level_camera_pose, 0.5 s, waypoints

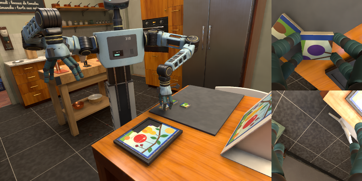R -307 160 625, 0 100 0, 100 0 -7, 112, tips 19 -66 131, 19 66 131, -19 66 131, -19 -66 131. L 144 456 882, 1 100 1, 16 1 -99, 45, tips 19 31 131, 19 -30 131, -19 -30 131, -19 31 131. Base. Camera 526, -3 36 93, 100 9 0
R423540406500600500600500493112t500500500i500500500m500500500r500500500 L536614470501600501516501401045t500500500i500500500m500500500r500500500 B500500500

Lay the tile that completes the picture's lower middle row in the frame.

R423540406500600501600500493112 L516616443500600500567500426030t500493499i500512498m500512498r500487498
